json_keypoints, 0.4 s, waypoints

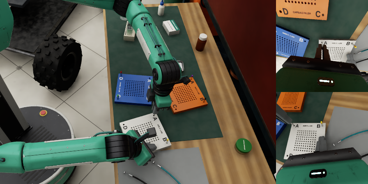R 741 191 893, 22 64 -74, 94 -34 0, 0. L 664 312 919, -5 -7 -100, 76 -65 1, 5. Camera 926 -186 1756, -35 50 -80, 79 62 4
{"right": {"points": [714.1, 115.2, 981.3, 731.4, 194.8, 892.6, 750.2, 188.1, 892.5]}, "left": {"points": [670.2, 320.7, 1038.2, 673.5, 304.2, 918.8, 654.6, 320.3, 918.6]}}

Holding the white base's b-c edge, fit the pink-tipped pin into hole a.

{"right": {"points": [714.2, 115.4, 977.5, 731.0, 194.4, 888.2, 749.8, 187.7, 888.0]}, "left": {"points": [671.2, 321.8, 1029.7, 672.7, 306.9, 910.2, 657.4, 319.9, 910.1]}}
